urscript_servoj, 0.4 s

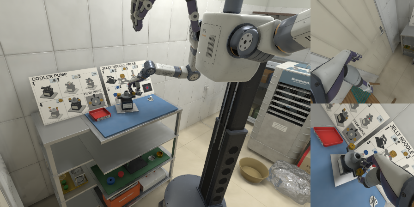R joints -17 27 6 119 1 -76 46, 405 -403 137, -1 -1 -100, 79 -61 0, 16, tips 13 32 123, 23 67 125, 6 59 123, -9 40 59, -21 40 53. L joints 11 115 19 108 109 -75 25, 440 396 648, 0 0 -100, -100 0 0, 96, tips 15 12 123, 21 -106 124, 4 -106 125, -13 -107 122, -28 -104 102. Torso joints 902. Camera 548 763 676, -22 -86 -47, -97 22 6
servoj([-0.2938, 0.4734, 0.1016, 2.0714, 0.0191, -1.3214, 0.8014]) # right
rq_move(213) # right
set_thumb([0.013, 0.032, 0.123]) # right
set_index([0.023, 0.067, 0.125]) # right
set_middle([0.006, 0.059, 0.123]) # right
set_ring([-0.009, 0.040, 0.059]) # right
set_little([-0.021, 0.040, 0.053]) # right
servoj([0.1937, 2.0001, 0.3241, 1.8933, 1.8949, -1.3027, 0.4440]) # left
rq_move(0) # left
set_thumb([0.015, 0.012, 0.123]) # left
set_index([0.021, -0.106, 0.124]) # left
set_middle([0.004, -0.106, 0.125]) # left
set_ring([-0.013, -0.107, 0.122]) # left
set_little([-0.028, -0.104, 0.102]) # left
set_torso([0.902])

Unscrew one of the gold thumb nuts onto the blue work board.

servoj([-0.0739, 0.2162, 0.0781, 1.9606, -0.4041, -1.7185, 1.2231]) # right
rq_move(196) # right
set_thumb([0.018, 0.029, 0.123]) # right
set_index([0.025, 0.070, 0.125]) # right
set_middle([0.005, 0.063, 0.123]) # right
set_ring([-0.009, 0.040, 0.060]) # right
set_little([-0.021, 0.039, 0.053]) # right
servoj([0.1909, 2.0087, 0.3296, 1.8964, 1.8990, -1.3016, 0.4500]) # left
set_torso([0.901])
